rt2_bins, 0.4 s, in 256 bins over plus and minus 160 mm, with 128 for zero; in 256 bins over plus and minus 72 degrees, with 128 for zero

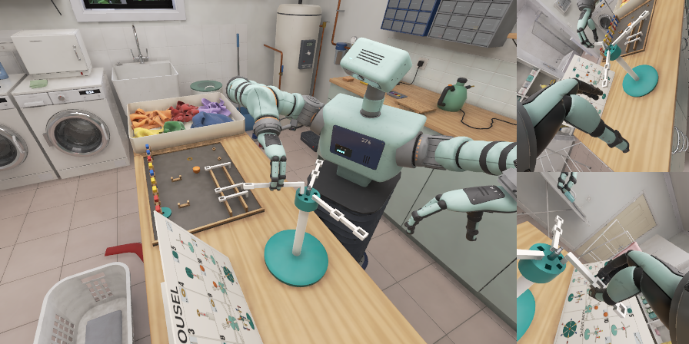R 580 -16 289, 27 22 -94, 61 72 34, 13, tips 14 25 104, 18 51 105, 3 51 105. L 502 295 309, 1 1 -100, -47 88 0, 81, tips 13 10 103, 18 -89 104, 3 -90 105. Base. Camera 935 231 647, -61 -51 -60, -66 75 2

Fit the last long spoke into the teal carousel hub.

0 128 127 123 127 128 129 253 128 128 128 128 128 128 128 128 128 128 128 128 128 128 128 0 128 128 128 128 128 128 128 128 128 128 128 128
